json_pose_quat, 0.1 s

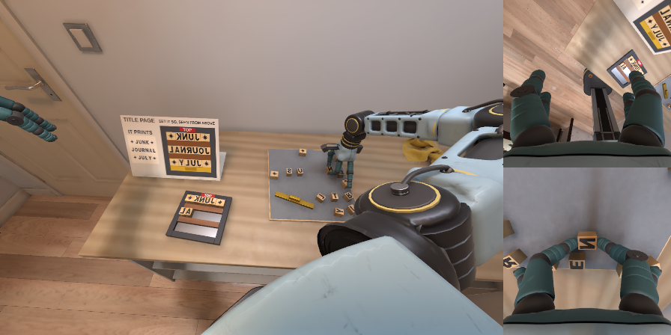R 296 -595 34, 0 0 -100, 81 -58 0, 24, tips 19 -19 132, 19 20 132, -19 94 114, -19 -94 114. L 564 169 382, 0 0 -100, 0 -100 0, 112, tips 19 66 131, 19 -66 131, -19 -66 131, -19 66 131. Base. Head -36 50. Camera 115 -47 601, 52 -38 -77, -59 -81 0
{"right": {"position": [0.296, -0.595, 0.034], "rotation": [0.001, -0.889, -0.458, -0.001], "gripper": 0.024, "thumb": [0.019, -0.019, 0.132], "index": [0.019, 0.020, 0.132], "middle": [-0.019, 0.094, 0.114], "ring": [-0.019, -0.094, 0.114]}, "left": {"position": [0.564, 0.169, 0.382], "rotation": [0.001, -1.000, 0.000, 0.001], "gripper": 0.112, "thumb": [0.019, 0.066, 0.131], "index": [0.019, -0.066, 0.131], "middle": [-0.019, -0.066, 0.131], "ring": [-0.019, 0.066, 0.131]}, "base": [0.000, 0.000, 0.000], "head": [-0.629, 0.873]}

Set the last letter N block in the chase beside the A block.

{"right": {"gripper": 0.008, "thumb": [0.019, -0.016, 0.131], "index": [0.019, 0.014, 0.131], "middle": [-0.019, 0.094, 0.113], "ring": [-0.019, -0.094, 0.113]}, "left": {"rotation": [0.000, -1.000, 0.000, 0.000]}, "base": [0.000, 0.000, 0.001]}
